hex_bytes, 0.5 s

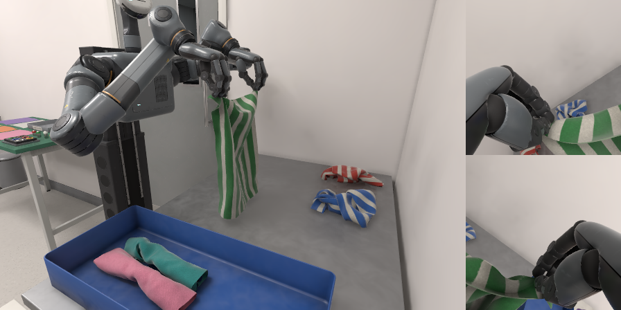R -36 60 672, 21 97 -11, 86 -23 -46, 0, tips 16 45 121, 24 57 124, 6 55 124, -13 52 121. L 67 59 855, 21 97 -10, -88 23 41, 0, tips 17 -50 119, 24 -55 124, 6 -58 125, -13 -52 121. Base. Camera 1260, 0 32 95, 100 0 0

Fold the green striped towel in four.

77272E704794815803FFF80080080080080080080080080080080080086B8D870986B7FC7FFFFF800800800800800800800800800800800800800800800
